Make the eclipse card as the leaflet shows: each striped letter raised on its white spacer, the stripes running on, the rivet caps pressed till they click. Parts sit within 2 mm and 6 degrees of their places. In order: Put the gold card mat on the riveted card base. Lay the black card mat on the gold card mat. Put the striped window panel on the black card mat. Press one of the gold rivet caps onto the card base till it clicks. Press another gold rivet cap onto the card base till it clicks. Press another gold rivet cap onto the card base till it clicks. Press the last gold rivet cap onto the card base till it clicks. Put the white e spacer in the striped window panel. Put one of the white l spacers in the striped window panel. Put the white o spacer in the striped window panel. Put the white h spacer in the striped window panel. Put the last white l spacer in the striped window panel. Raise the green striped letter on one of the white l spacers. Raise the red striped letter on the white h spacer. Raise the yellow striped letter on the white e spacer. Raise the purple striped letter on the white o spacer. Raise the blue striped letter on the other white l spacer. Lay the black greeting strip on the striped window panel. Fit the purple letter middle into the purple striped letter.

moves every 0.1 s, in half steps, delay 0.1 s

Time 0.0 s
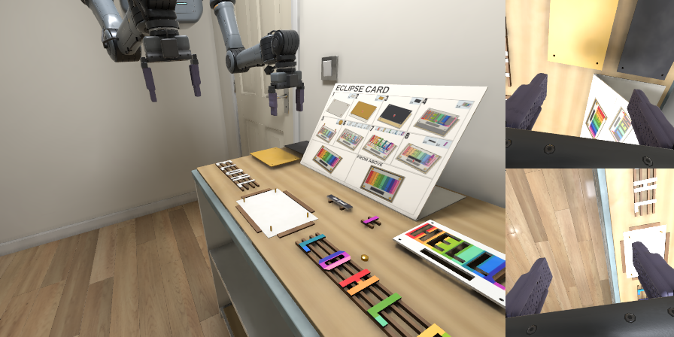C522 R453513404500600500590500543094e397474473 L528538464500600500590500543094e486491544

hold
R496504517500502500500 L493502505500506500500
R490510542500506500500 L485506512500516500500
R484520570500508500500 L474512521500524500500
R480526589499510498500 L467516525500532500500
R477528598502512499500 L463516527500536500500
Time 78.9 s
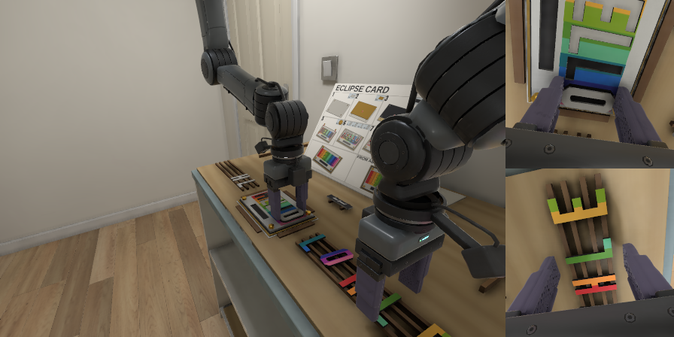C522 R541577310500600500410500457074e578448272 L516580372500600500590500543059e476497448

L500506500
hold
hold
L500502500500500500510
L500502500500500500505
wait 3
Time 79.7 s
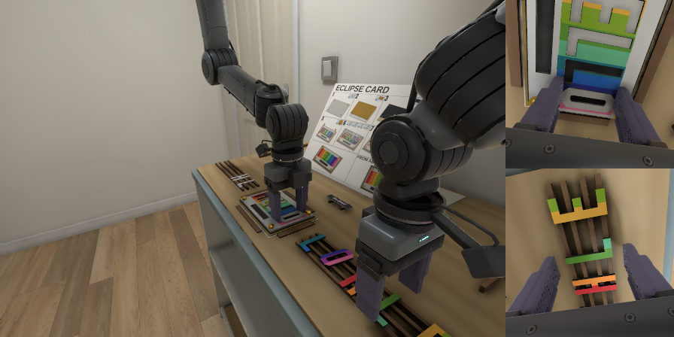C522 R541577310500600500410500457074e578448272 L516581372500600500591500542069e477497448

hold
hold
hold
L498490505
L494468513
L481464535500500500510
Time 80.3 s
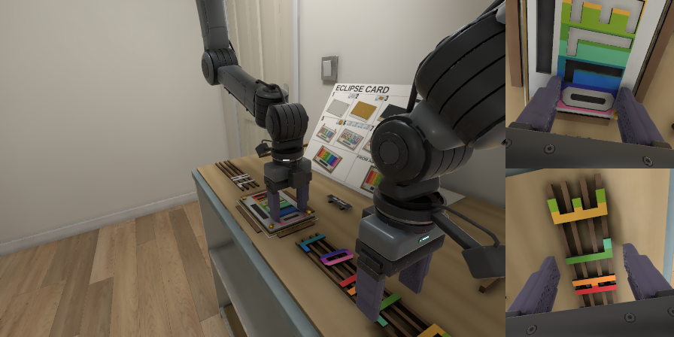C522 R541576310500600500410500457074e578448272 L515579373500600500591500542064e475497450

L464480565
L452496589
L450500596
L450500594
L451500591
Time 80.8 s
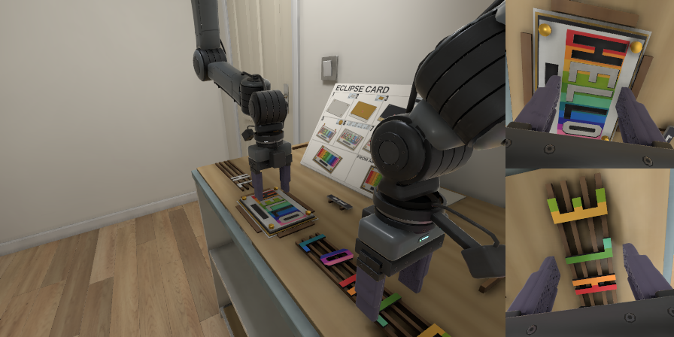C522 R541576310500600500410500457074e578448272 L506575390500600500591500542073e466493467

L450500594
L450500594
L452502593
L453502590
L459504577
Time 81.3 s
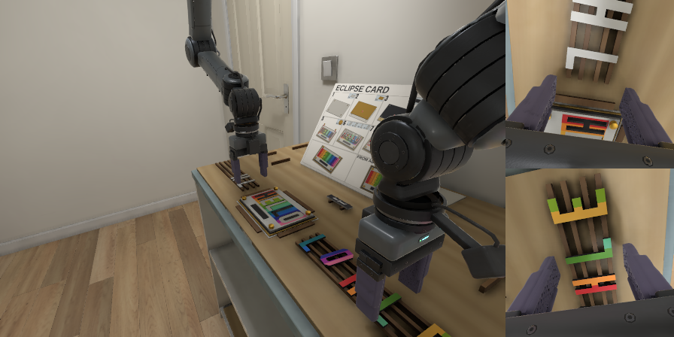C522 R541576310500600500410500457074e578448272 L491575418500600500591500542074e454478493

L470508556
L484508532
hold
L499502503
hold
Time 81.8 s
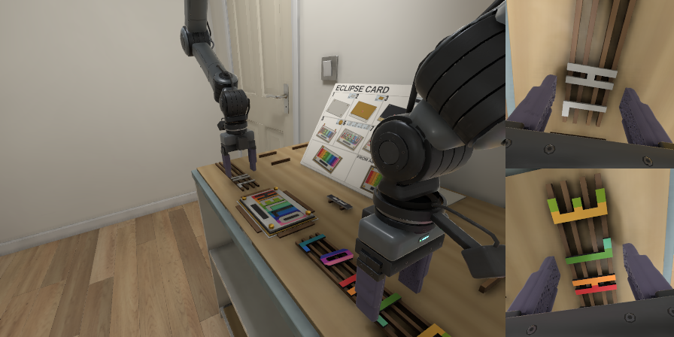C522 R541576310500600500410500457074e578448272 L486577429500600500591500542074e452473498

hold
L499512498501498502492
L499524498
L500524500
L500516500
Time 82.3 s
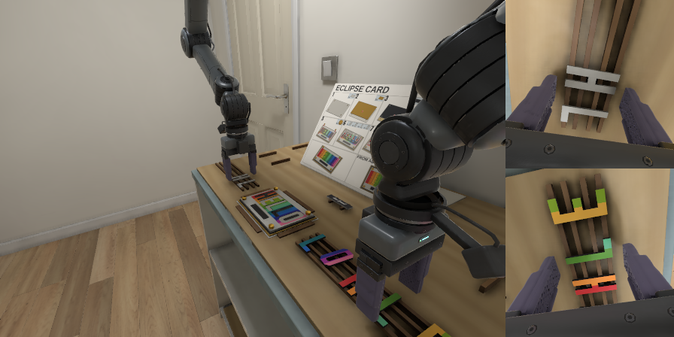C522 R541576310500600500410500457074e578448272 L485580429499600500590501543074e452475496

L500508500
hold
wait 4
L499502503
hold
hold
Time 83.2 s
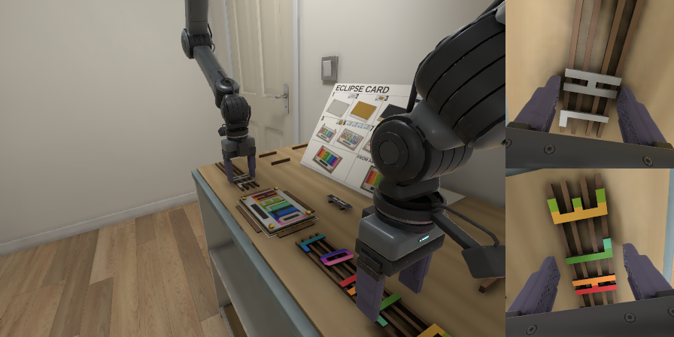C522 R541576310500600500410500457074e578448272 L485582429499600500590501543066e452475496

hold
L500500500500500500460
L500500500500500500460
L500500500500500500460
hold
L500500500500500500460
L500500500500500500490
L502488495500500500490
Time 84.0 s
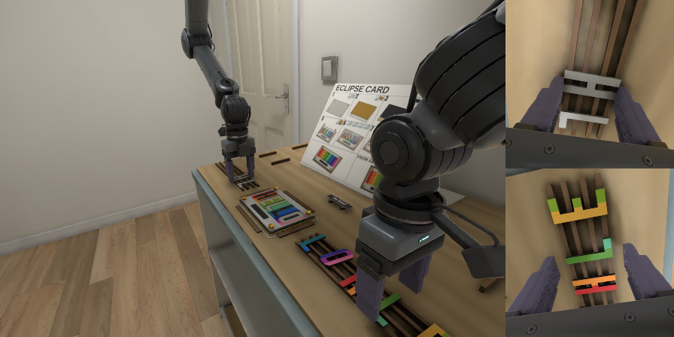C522 R541576310500600500410500457074e578448272 L485582429499600500590501543059e452475496

L508470486500500500490
L519468465
L534484438
L547496416
L550500411
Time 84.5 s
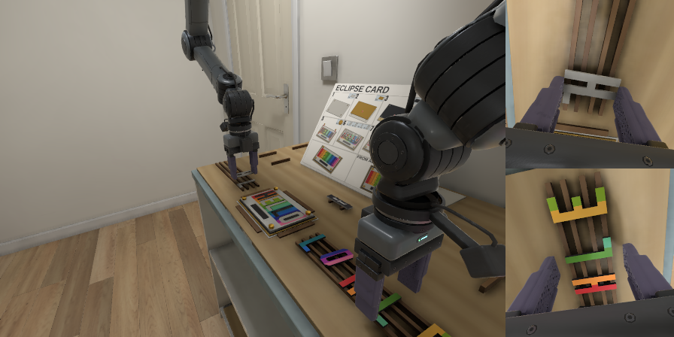C522 R541577310500600500410500457074e578448272 L491577419499600500590501543059e455481488

L549500413
L547500416
L539504428
L529512451
L515512473
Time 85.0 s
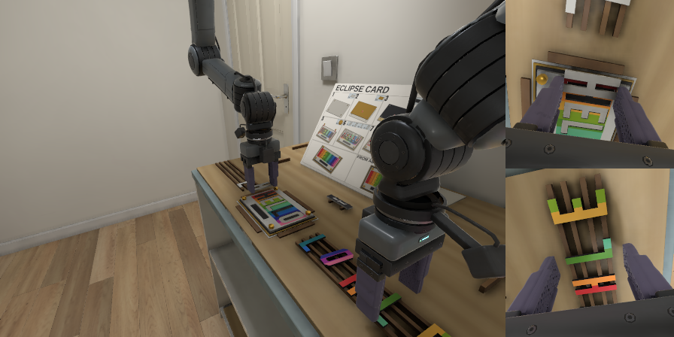C522 R541576310500600500410500457074e578448272 L502577399499600500590501543059e462490473

hold
hold
hold
hold
hold
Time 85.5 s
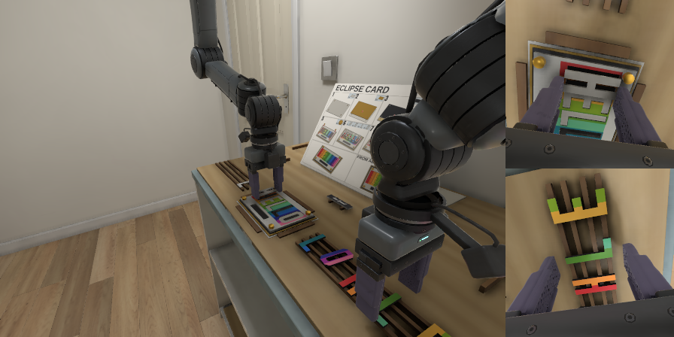C522 R541576310500600500410500457074e578448272 L504579395499600500590501543059e464492469

L501508502499502498500
L501514502
L503514501
L500510500498500501500
hold
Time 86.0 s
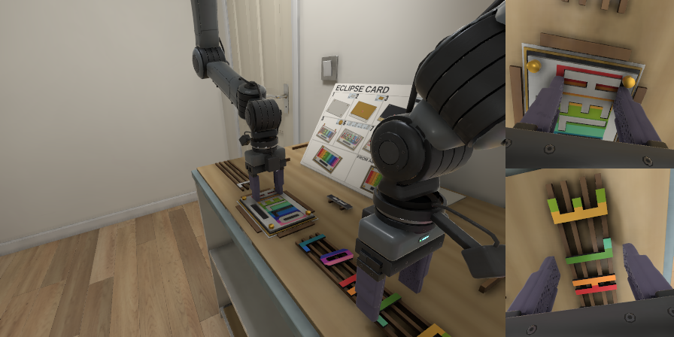C522 R541576310500600500410500457074e578448272 L505581396500600500591500542059e465492470

hold
L500502500500500500510
L500502500500500500506
hold
hold
hold
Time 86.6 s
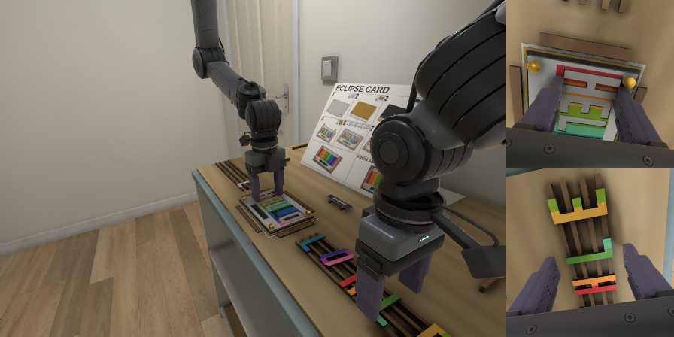C522 R541577310500600500410500457074e578448272 L505581396500600500591500542069e465492470

hold
L498498501
L495480508
L488462519500500500509
L470470550
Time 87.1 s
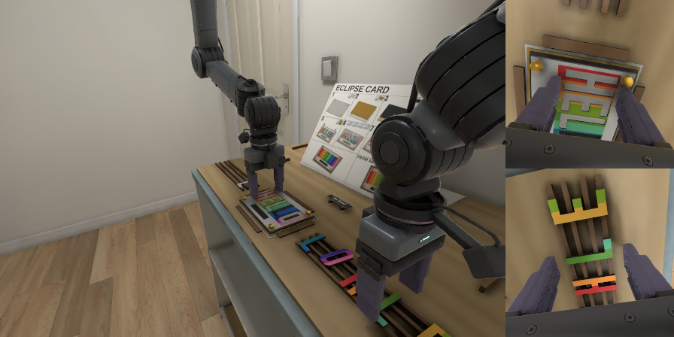C522 R541576310500600500410500457074e578448272 L503577398500600500591500542065e463491473

L454490577
L446500591e473452583
L449502587e478450577
L461506566e482460554
L472510545e489474532
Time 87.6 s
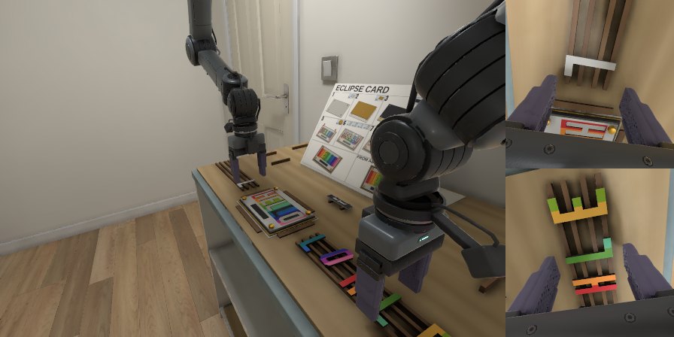C522 R541577310500600500410500457074e578448272 L492576418500600500591500542074e457481489

L488508519e495488515
L498502507e500498504
L500500500
hold
L499502498500500500492
L499512498
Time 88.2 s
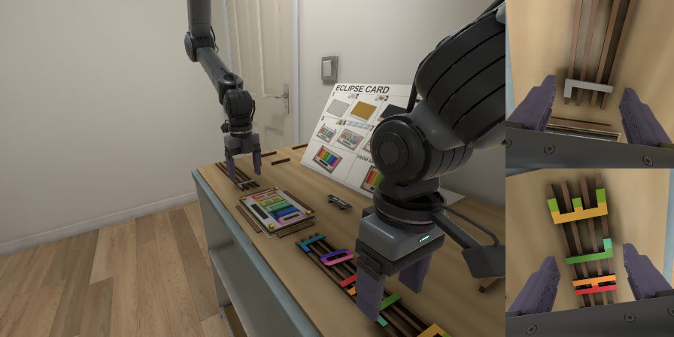C522 R541576310500600500410500457074e578448272 L489577422500600500591500542074e456478493

L500522500501500502500
L500522500
L500516500
L500508500
hold
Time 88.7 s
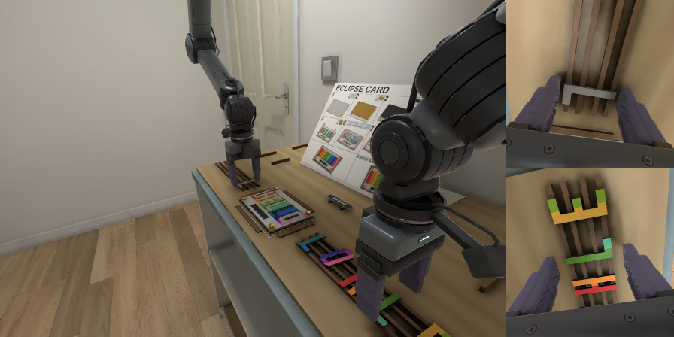C522 R541576310500600500410500457074e578448272 L489582421499600500591501542066e456479491

hold
hold
L500500500500500500460
L500500500500500500460
L500500500500500500460
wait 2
L501500502500500500490
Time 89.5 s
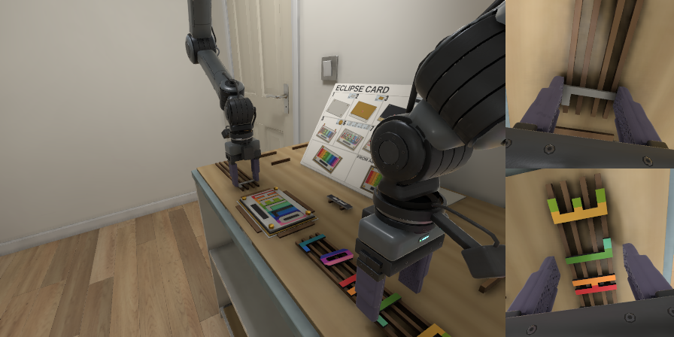C522 R541576310500600500410500457074e578448272 L489582421499600500591501542059e456480491

L503490497500500500490
L507472489500500500490
L517468466
L533484439
L544496417
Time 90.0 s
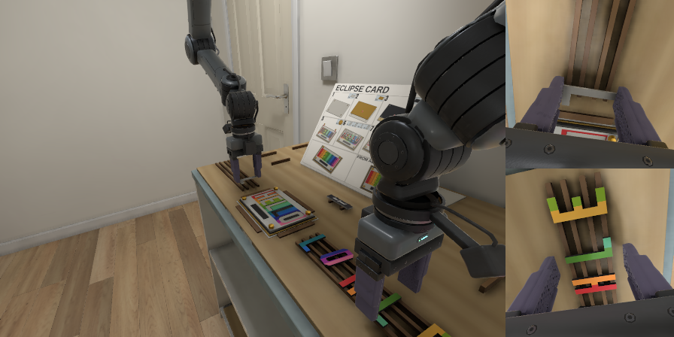C522 R541577310500600500410500457074e578448272 L493577414499600500591501542059e457483487

L548500411
L546500412
L547500414
L545500415
L546498417
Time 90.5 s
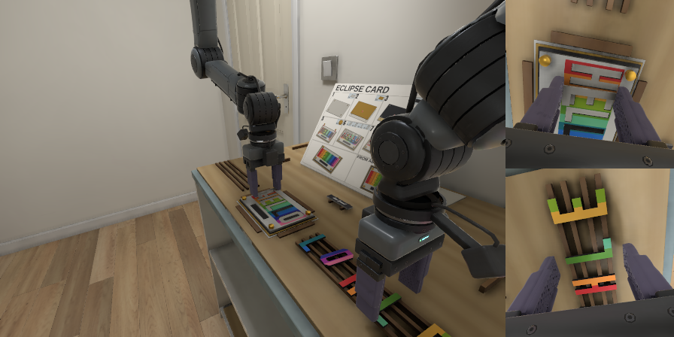C522 R541576310500600500410500457074e578448272 L506577390499600500591501542059e466493466

L538502430
L527512452
L514512474
hold
hold
